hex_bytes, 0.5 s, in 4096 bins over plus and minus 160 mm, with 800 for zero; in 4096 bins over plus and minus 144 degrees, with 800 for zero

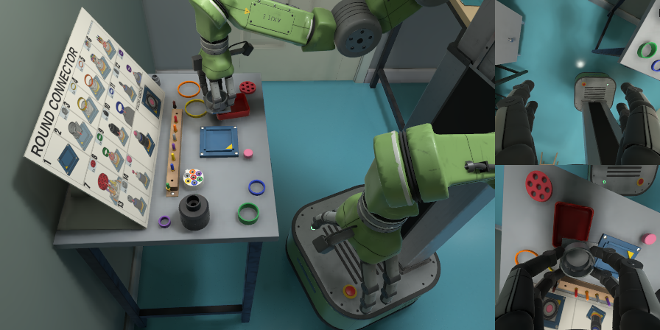R -50 675 694, 0 100 1, 42 1 -91, 36, tips 19 -26 146, 18 26 146, -18 26 146, -18 -26 146. L 185 573 235, 0 100 0, -40 0 92, 126, tips 18 74 147, 18 -74 147, -18 -74 147, -18 74 147. Base. Camera 749, 3 81 58, 100 -4 0

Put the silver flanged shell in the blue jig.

67EB2D85B7FF8014E4D578008008008008008008008008008008008008007FC801800800800000800800800800800800800800800800800800800800800
